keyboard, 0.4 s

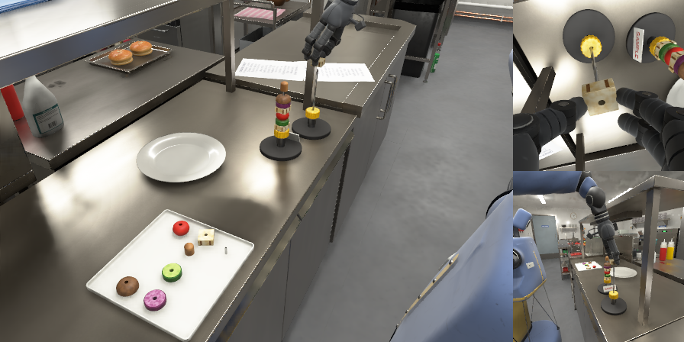R 197 419 1178, -33 94 13, -66 -13 -74, 33, tips 0 -24 179, 15 28 181, -15 34 178. Base. Camera 1552, 1 59 81, 100 -1 0

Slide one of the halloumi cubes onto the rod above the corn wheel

> d1 f38 x15
